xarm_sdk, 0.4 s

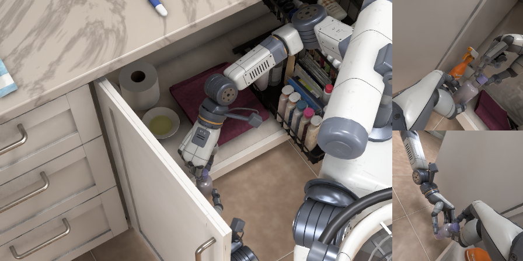R 372 2 197, -3 8 -100, 12 99 7, 8, tips 15 29 124, 15 60 126, 7 45 63, -10 43 56, -22 42 51. L 367 13 115, 34 -90 -28, -93 -36 -1, 32, tips 16 -22 124, 22 -69 126, 4 -69 125, -13 -66 121, -28 -66 110. Camera 41 672 1585, 24 -47 -85, -91 -42 -2
right.set_servo_cartesian([372.0, 1.9, 197.2, 175.8, -2.4, 173.2])
right.set_gripper_position(73)
right.move_thumb(15.3, 29.2, 124.2)
right.move_index(15.5, 60.1, 125.5)
right.move_middle(6.8, 44.8, 62.9)
right.move_ring(-10.4, 42.6, 55.7)
right.move_little(-22.0, 41.7, 51.1)
left.set_servo_cartesian([366.9, 13.4, 114.6, -178.7, -73.9, -70.3])
left.set_gripper_position(284)
left.move_thumb(15.8, -22.2, 124.4)
left.move_index(22.0, -69.4, 125.5)
left.move_middle(3.6, -69.3, 125.0)
left.move_ring(-13.3, -66.3, 121.1)
left.move_little(-27.7, -66.3, 109.7)

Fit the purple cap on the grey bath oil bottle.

right.set_servo_cartesian([372.0, 2.0, 195.3, 175.8, -2.4, 173.2])
right.set_gripper_position(0)
right.move_thumb(17.0, 45.5, 119.5)
right.move_index(18.2, 43.0, 119.5)
right.move_middle(6.7, 45.0, 63.5)
right.move_ring(-10.6, 42.8, 55.3)
right.move_little(-21.6, 41.8, 51.2)
left.set_servo_cartesian([366.9, 13.4, 114.8, -178.8, -73.9, -70.3])
left.set_gripper_position(149)
left.move_thumb(20.4, -66.3, 105.3)
left.move_index(20.4, -44.1, 116.6)
left.move_middle(3.6, -56.7, 120.2)
left.move_ring(-12.5, -61.1, 120.1)
left.move_little(-27.6, -66.2, 109.7)
